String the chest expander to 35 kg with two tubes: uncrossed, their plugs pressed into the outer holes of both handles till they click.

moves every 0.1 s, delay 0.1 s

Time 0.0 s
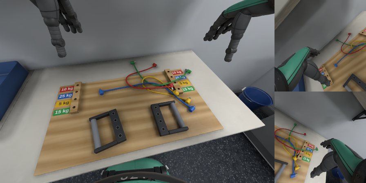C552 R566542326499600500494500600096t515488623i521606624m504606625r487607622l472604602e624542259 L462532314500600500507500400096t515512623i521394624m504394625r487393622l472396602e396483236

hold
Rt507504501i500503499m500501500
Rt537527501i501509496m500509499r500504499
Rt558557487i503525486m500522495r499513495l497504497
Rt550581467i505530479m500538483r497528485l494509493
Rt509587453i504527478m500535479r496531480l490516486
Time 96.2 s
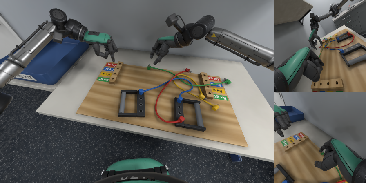C552 R527577359458590491481500598021t515522625i515572626m506543574r490540566l478539560e611545279 L477573350535593494407535491000t521456580i518453624m506456574r490460567l477461560e408555280

R530506511501524488500 L522504467e484506484
R529506511500524488500 L522504467499498500500
R528505511499524487500 L522504467499498500500
R526505510498525487500 L522504467500498500500
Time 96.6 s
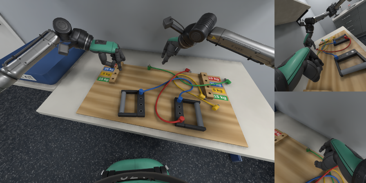C552 R539579363472596504513500599021t515522625i515572626m506543574r490540566l478539560e612543278 L486575336535593495407534488000t521456580i518453624m506456574r490460567l477461560e401558273

R525506511496525487500 L522504467500498500500
R526507511495525488500 L522505467500498500500
R527508512494524488500 L522505467500498500500
R529509513494524489500 L522504467500498500500
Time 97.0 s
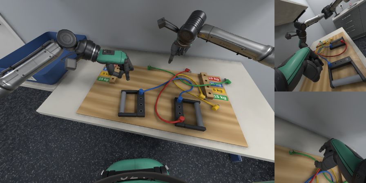C552 R551582368490599505546500589021t515522625i515572626m506543574r490540566l478539560e607542283 L495577323535594496407534486000t521456580i518453624m506456574r490460567l477461560e398560268

R530510514493524490500 L522504467e495500494
R531511514492524490500 L522504467499499500500e496499496
R533514515492522491500 L521504468
R533517515493519493500 L519504471500499500500
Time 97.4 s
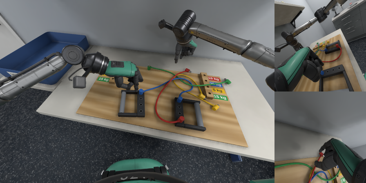C552 R564586373504600495573501569021t515522625i515572626m506543574r490540566l478539560e599541290 L504579310535594497407534484000t521456580i518453624m506456574r490460567l477461560e396560266

R528519512495512496500 L515503477
R519518507498506498500 L511501484
R511513504 L507501490
R506508502 L504501494
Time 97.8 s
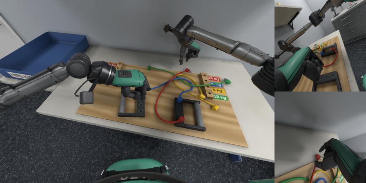C552 R574593377507599489582500557021t515522625i515572626m506543574r490540566l478539560e593543293 L509580302535594497407534483000t521456580i518453624m506456574r490460567l477461560e396561265

R502504501
hold
hold
hold
hold
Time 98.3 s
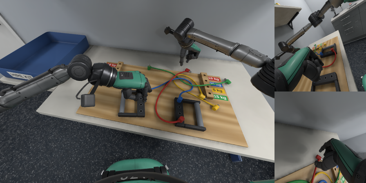C552 R575595377508599489582500557021t515522625i515572626m506543574r490540566l478539560e593543293 L510581301535594497408534483000t521456580i518453624m506456574r490460567l477461560e396562265

R503501500496500499500t500503499i500497499
R506504500491499498500t500507499i500493499m500500499r500500499l501500499
R508506501486499497500t500503500i500497500m500500501r500500501l501500500
R508507501484499497500t500502500i500498500m500500501r500500501
R508508502482499497500t501506499i501494499m500500499r500500499l500500499
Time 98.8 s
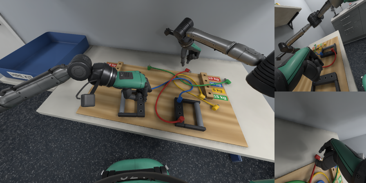C552 R577596377510597479582504557014t515526624i515568625m506543573r490540566l479539559e589543295 L510581301535594497407534483000t521456580i518453624m506456574r490460567l477461560e396562265

R508509501483498497500t500499500i499500500m500501500r500501500l500499500
R507511501487498497500t500498500i499501500r500501500
R507512500492499498500m500500501r500500501l500500501
R504511499
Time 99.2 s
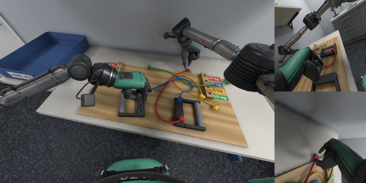C552 R580600376514589457581515557013t515527624i515567625m507544574r490541566l479539560e575543300 L510581301535594497407534483000t521456580i518453624m506456574r490460567l477461560e396562265

R501509498
R499508499
R499506499
R499505500
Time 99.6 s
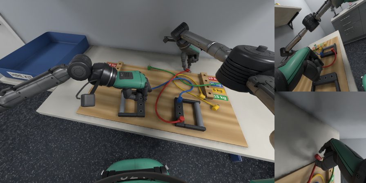C552 R581604376515588455581516557015t515526624i515567625m507544574r490540566l479539560e572544300 L510581301535594497407534483000t521456580i518453624m506456574r490460567l477461560e396562265

R499504499
hold
hold
hold
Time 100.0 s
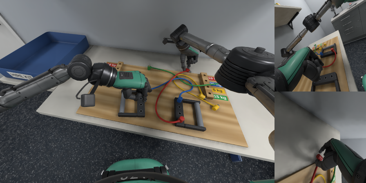C552 R581605376515588455581515557015t515526624i515567625m507544574r490540566l479539560e572545300 L510581301535594497408534483000t521456580i518453624m506456574r490460567l477461560e396562265

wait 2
R499498500
R498496500i500501501
hold
R499498500
Ri500499499
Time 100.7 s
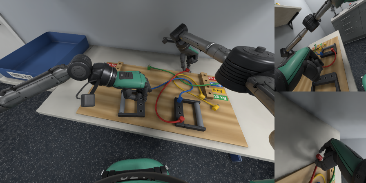C552 R580604376515588455581516557015t515526624i515569626m507543574r490540566l479539560e572545300 L510581301535594497408534483000t521456580i518453624m506456574r490460567l477461560e396562265

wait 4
Rt500504500i500497500
R500499499
Ri500497500
Rt500503500i500496500
Rt500503500
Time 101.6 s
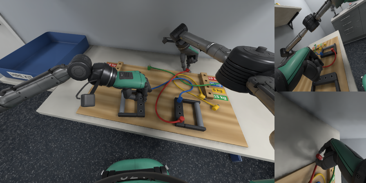C552 R580604375515588455581515557010t515529624i515565625m507543574r490540566l479539560e572545300 L510581301535594497408534483000t521456580i518453624m506456574r490460567l477461560e396562265

Rt500503500i500496500
Rt500503500i501496500
Rt500503500i500498500
Rt500503500i500501500
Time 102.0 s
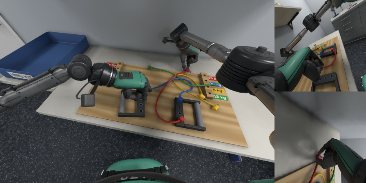C552 R580604375515588455581516557005t515532624i515561625m507543574r490540566l479539560e572545300 L510581301535594497408534483000t521456580i518453624m506456574r490460567l477461560e396562265

R500497500t500502499i500497499r500500499l500500499
R500486499t500505498i501492497m500500498r500500498l500500498
R499470498i501492498m500500497r500500497l501500497
R497453494503497502500t500504499i501495499m500500497r500500497
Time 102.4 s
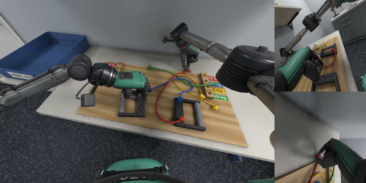C552 R580602375515588455581516557001t515535623i516558624m507543574r490540566l478539559e573544300 L510581301535594497408534483000t521456580i518453624m506456574r490460567l477461560e396562265

R494442489506494504500t500503499i500497499m500500497r500500497l501501497
R492440482510490508500t499498502i499503502m500500503r500500503l500500502
R488445476512488511500t499498502i499502502
R484453470513486513500t500500502r500500503
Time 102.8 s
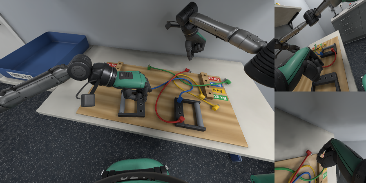C552 R578582372513592463576515564000t515538623i517554624m507543571r490540563l479540557e589536296 L510581301535594497408534483000t521456580i518453624m506456574r490460567l477461560e396562265

R481460467513485514500t500504501i500497501l500500501
R480469468511486514500t500505500i500496500
R487483480506491509500t500503499
Rt501507498i501493498m500500499r500500499
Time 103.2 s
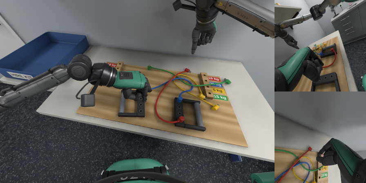C552 R570566361502598483559513580000t515540625i516554626m507543574r490540566l479539559e607533284 L510581301535594497408534483000t521456580i518453624m506456574r490460567l477461560e396562265

Rt501511496i502489496m500500497r500500497l500500498 L500500500
R499501501500500501500t501510497l501500497
Rt501505499i501495499m500500497r500500497
Rt501504499i501496499m500500497r500500497l501501498
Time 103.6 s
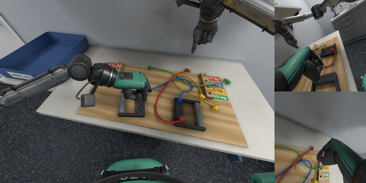C552 R569565359499599484556514582000t515541624i517552625m507544572r490540564l479539558e609533282 L510581301535594497408534483000t521456580i518453624m506456574r490460567l477461560e396562265

Ri501496499m500500497l500500498 L499499500
R501504500501496500500t500500499i500499499m500500499r500500499l500500499 L492493502500498500500
R502510501501492500500t500492500i499507500m500500503r500500502l500500502 L482487505500495500500
R503514500502487500500t500487500i498513500m500500505r500499503l500500502 L467485509500490500500
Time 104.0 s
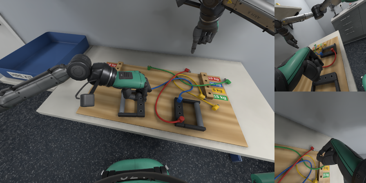C552 R569566360499599485553513584000t515540624i517553626m507544569r490540561l479539555e610534281 L508579301535594498408534482000t521456580i518453624m506456574r490460567l477461560e394560263

R503516500503483500500t500488500r500500502 L455489512500486500500
R503515500504481500500t500493500r500500502l500500502 L449493514500483500500
R502514500503481501500 L449496514500482500500
R502513500503481502500r500500502l500500502 L450498514500481500500
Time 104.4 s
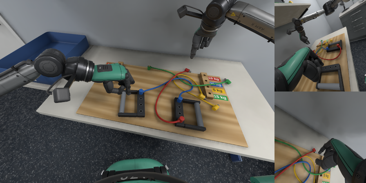C552 R570571360502599489536510593011t515528624i515565626m507544574r490540564l479539558e614536277 L493575306535593504412535467000t521456580i518453624m506456574r490460567l477461560e385554253

R502514500503480502500 L451499514499480501500
R503513500504481502500 L452500513499480501500
R502513500504481502500 L451500514500480500500
R502513500503481502500 L450501514500481500500
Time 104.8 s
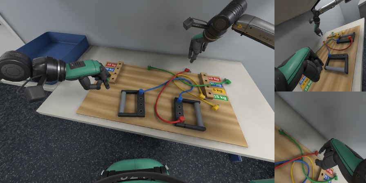C552 R571577361503600494510506599012t515528624i515565626m507544574r490540566l478539559e619537271 L473574312533594513425534444000t521456580i518453624m506456574r490460567l477461560e377543236

R502514500503481502500 L449501515500482500500
R502516500503482502500 L449502515500485501500
R502516500502483502500 L451502515500488501500
R501516500501487502500 L461501512500492500500
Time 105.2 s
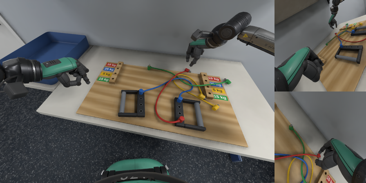C552 R572583361502600499483502599012t515528624i515565626m507544574r490540566l478539559e622539266 L453575318529593520441535427000t521456580i518453624m506456574r490460567l477461560e375532224

R501514500501492502500 L472501508
R500511500501496501500 L482501505
R500506500 L489500503
R500503499500499500500
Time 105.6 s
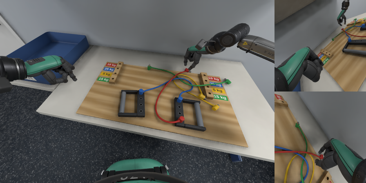C552 R572588361500600500470500595012t515528624i515565626m507544574r490540566l478539559e622540264 L440575322528593523446535423000t521456580i518453624m506456574r490460567l477461560e375528219

L499500500
hold
L500500500
hold
Rt500501500
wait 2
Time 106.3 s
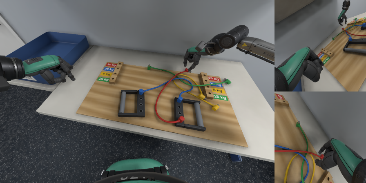C552 R572589361500600500469500595011t515528624i515565626m507544574r490540566l478539559e622540264 L439575322528593522446535423000t521456580i518453624m506456574r490460567l477461560e375528219

R501507505500501500500
R502515510500502500500
R502526514500504500500
R503530515500504500500
R502528511500503500500
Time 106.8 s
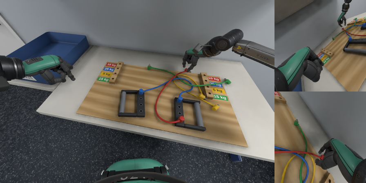C552 R573594364500600500472500596011t515528624i515565626m507544574r490540566l478539559e621542266 L439575322528593522446535423000t521456580i518453624m506456574r490460567l477461560e375528219

R501519506
R500511502
R500506500
R500503500
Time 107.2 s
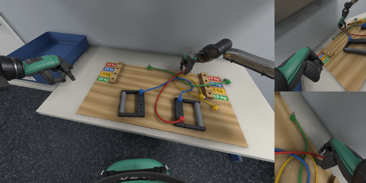C552 R573603367500600500475500597011t515528624i515565626m507544574r490540566l478539559e619545269 L439575322528593522446535423000t521456580i518453624m506456574r490460567l477461560e375528219

hold
hold
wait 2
Rt500502500i500495499
R501501500t500505500i500493500
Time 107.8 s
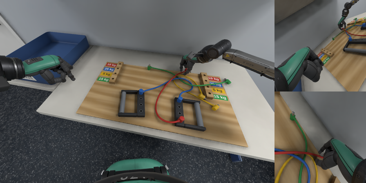C552 R573604367500600500475500597011t515528624i515565626m507544574r490540566l478539559e619546269 L439575322528593522446535423000t521456580i518453624m506456574r490460567l477461560e375528220

Ri501494500
R500500500t500505500i501494500
Rt500504500i501493500
Rt500504500i501494500
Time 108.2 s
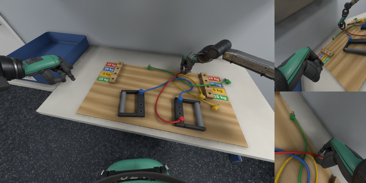C552 R573604367500600500475500597003t515533624i516558626m507544574r490540566l478539559e619546269 L439575322528593522446535423000t521456580i518453624m506456574r490460567l477461560e375528219

Rt500504500i501493499
Rt500506500i501492498
Rt500507500i501492498
R500498500t500505499i501494499
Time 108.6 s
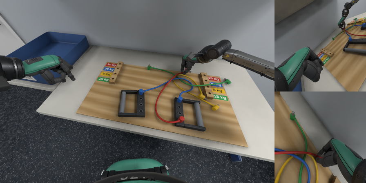C552 R573604367500600500475500597000t515535625i516555626m507544574r490540566l478539559e619546269 L439575322528593522446535423000t521456580i518453624m506456574r490460567l477461560e375528219

R500491500500499500500t500512496i502486495m500500499r500501499l500500499
R498480499500498500500t502519492i504477491m500500497r500500497l501500497
R493469494500496500500t502524491i505474489
R487464488500495499500t502523491m500500497r500500497
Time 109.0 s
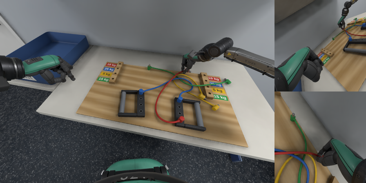C552 R573599367500600500473500596000t515537625i516554626m507544572r491540564l479539558e619544268 L439575322528593522446534423000t521456580i518453624m506456574r490460567l477461560e375528219

R480466481500493500500m500500497r500500497l500500498
R474473476500492500500m500500497l500500498
R471481472500492500500m500500497r500500497l500500498
R470487468499492500500m500500497r500500497l501501498
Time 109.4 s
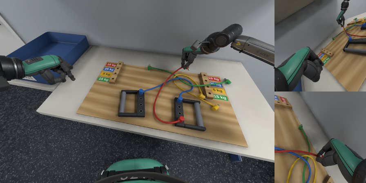C552 R566588361500600500465500594000t516537625i516553626m507544569r491540561l479539555e621541267 L439575322528593522446535423000t521456580i518453624m506456574r490460567l477461560e375528219

R471492465499491500500m500500497l500501498e506493491
R472496464499490500500m500500497r499501498l500501498
R474501463500490500500l500501498
R475505462499491501500m500501498
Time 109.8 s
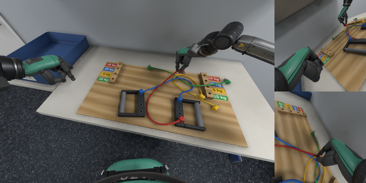C552 R554584348501600501454500589000t516537625i516553626m507544565r490540558l479541553e623539263 L439576322528593522446535423000t521456580i518453624m506456574r490460567l477461560e375528219

R476508461499491501500r500501499l500501499
R478511462500491501500
R480517463500491500500r500502499
R482522464499492500500
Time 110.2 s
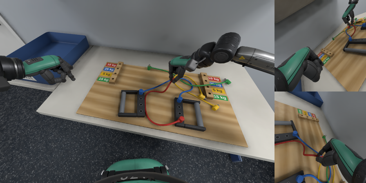C552 R544587332500600501443500582000t516537625i516553626m507545563r490541557l478542551e625539259 L439576322528593522446535423000t521456580i518453624m506456574r490460567l477461560e375528219

R485526469499493500500
R489528475500495501500
R493525484500496501500
R496519491
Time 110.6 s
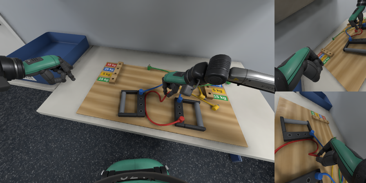C552 R538597320500600500436500576000t516537625i516553626m507545563r490542556l478542551e626541257 L439576322528593522446535423000t521456580i518453624m506456574r490460567l477461560e375528220

R498512496
R499507498500499500500
R500504499
hold
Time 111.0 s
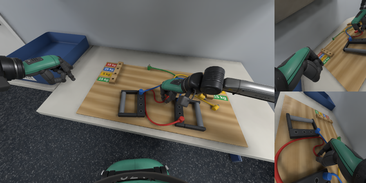C552 R537603317500600500434500575000t516537625i516553626m507545563r490542556l478542551e626543256 L439576322528593522446535423000t521456580i518453624m506456574r490460567l477461560e375528219

hold
R500499500
hold
hold
R499487502
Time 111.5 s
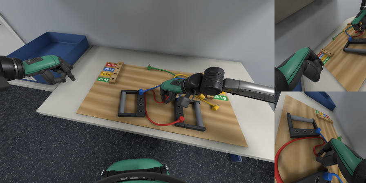C552 R537603317500600500433500575000t516537625i516553626m507545563r490542556l478542551e626543256 L439576322528593522446535423000t521456580i518453624m506456574r490460567l477461560e375528219

R496474506
R491462516500499500500
R485459527
R479464538500498499500e480498539
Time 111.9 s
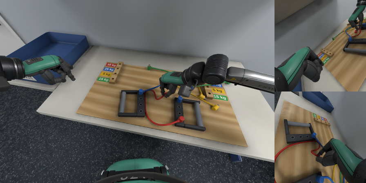C552 R535593322499600500433499574000t516537625i516553626m507545563r490542556l478542551e625542259 L439576323528593523446535423000t521456580i518453624m506456574r490460567l477461560e375528220

R474475544500498499500
R469490547500498500500
R466501547500498500500
R464512545501498500500
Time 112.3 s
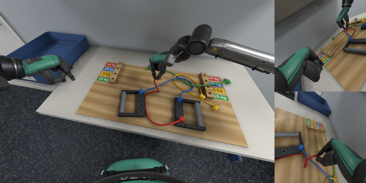C552 R524584339500600499431500572000t516537625i516553626m507545563r490542556l478542551e615542275 L439575322528593522446535423000t521456580i518453624m506456574r490460567l477461560e375528219

R465519542501498500500
R469528537
R474533531501499501500
R483532521
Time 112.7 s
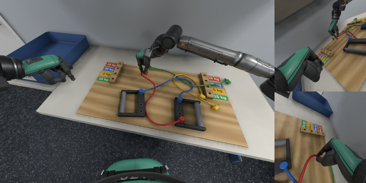C552 R509594356500600499429501570000t516537625i516553626m507545563r490542556l478542551e596548290 L439575322528593522446534423000t521456580i518453624m506456574r490460567l477461560e375528219

R491526511
R497517505
R499510502
R500505501
